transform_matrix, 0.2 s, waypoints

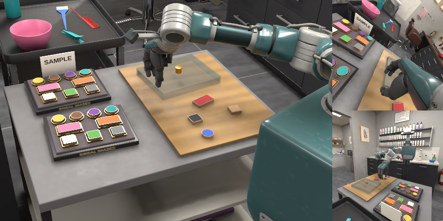R 653 -175 96, -1 0 -100, 93 -38 -1, 40, tips 15 19 124, 24 74 125, 6 75 125, -10 40 66, -21 39 60. Camera -156 518 734, 60 -55 -57, -66 -75 4
matrix: 0.379 0.925 -0.011 0.653 0.925 -0.379 0.003 -0.175 -0.002 -0.011 -1.000 0.096; gripper: 0.040; thumb: 0.015 0.019 0.124; index: 0.024 0.074 0.125; middle: 0.006 0.075 0.125; ring: -0.010 0.040 0.066; little: -0.021 0.039 0.060

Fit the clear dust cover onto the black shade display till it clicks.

matrix: 0.395 0.919 -0.010 0.676 0.919 -0.395 0.002 -0.227 -0.002 -0.010 -1.000 0.096; gripper: 0.041
